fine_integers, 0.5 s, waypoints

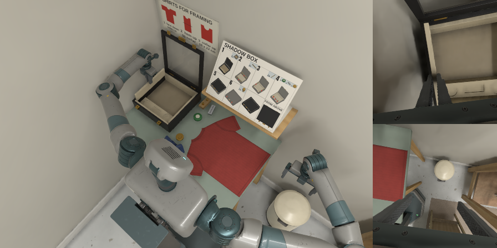R 480 -375 279, 0 0 -100, 1 -100 0, 128. L 573 719 152, 0 11 -99, -2 -99 -11, 11. Base. Camera -76 -301 1565, 33 37 -87, 63 -77 -9
48006,-37514,27925,31382,197,-45,12800,57330,71871,15176,-30330,272,0,1105,0,0,0

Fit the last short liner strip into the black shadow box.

48053,-37579,27880,31399,197,-44,12800,57296,71810,14906,-30233,138,34,5,30,-36,2
